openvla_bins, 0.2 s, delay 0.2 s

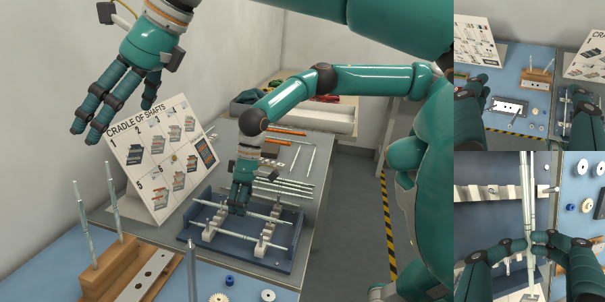R 33 160 762, -13 98 16, -35 11 -93, 2, tips 0 -11 128, 12 9 130, -12 9 130. L -155 -54 441, -51 72 46, 27 -37 89, 126, tips 0 75 146, 12 -74 146, -12 -74 146. Base. Camera 554, 1 -90 -43

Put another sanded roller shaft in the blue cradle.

128 141 135 128 128 128 0 128 128 128 128 128 128 128 128 128 128 128 128 128 128 128 255 128 128 128 128 128 128 128 128 128 128 128 128
